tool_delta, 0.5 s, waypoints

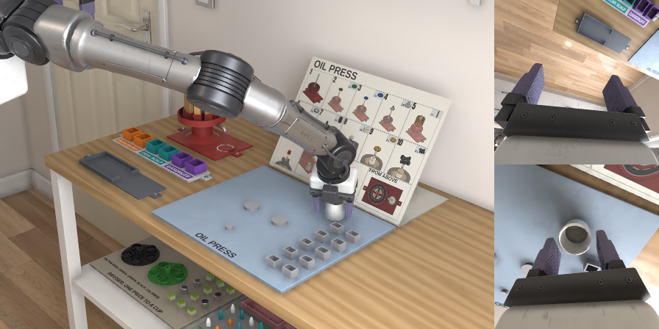R 197 790 1426, 10 94 32, 95 0 -30, 58. L -421 449 1751, 0 100 0, 83 0 -56, 94. Base. Camera 837, 0 44 90, 100 -1 0

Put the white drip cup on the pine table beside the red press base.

R499500504499499500483 L500500500 B500500500
